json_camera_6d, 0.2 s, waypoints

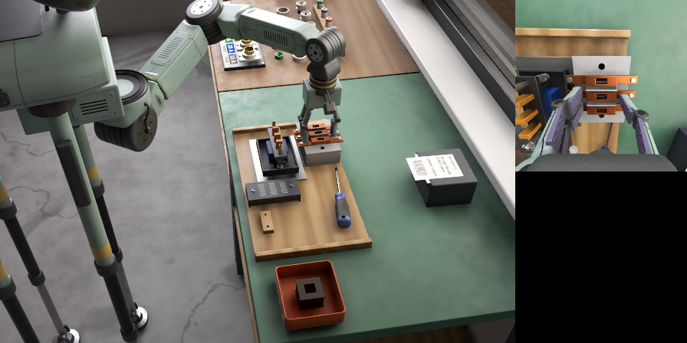R 155 -102 1461, 1 72 69, 99 -12 10, 62. Base. Camera 1012, -1 -72 -69
{"arm": {"position": [0.155, -0.102, 1.461], "rotation": [-0.158, -0.682, 0.714, 0.987, -0.120, 0.104], "gripper": 0.062}, "base": [0.000, 0.000, 0.000]}

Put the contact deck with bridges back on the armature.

{"arm": {"position": [0.156, -0.103, 1.460], "rotation": [-0.144, -0.685, 0.714, 0.989, -0.112, 0.092], "gripper": 0.062}, "base": [0.000, 0.000, 0.000]}
